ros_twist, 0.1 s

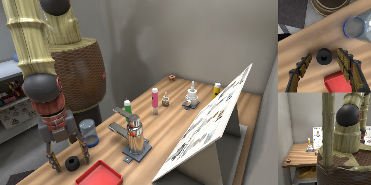R 222 -492 27, 0 1 -100, 81 58 0, 74. Base. Camera 515 -840 477, -13 87 -48, 99 11 -6

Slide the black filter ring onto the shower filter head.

twist: {linear: {x: 0.000, y: 0.000, z: 0.000}, angular: {x: 0.00, y: 0.00, z: 0.00}}
gripper: {position: 0.038}
cmd_vel: {linear: {x: 0.000, y: 0.000}, angular: {z: 0.00}}
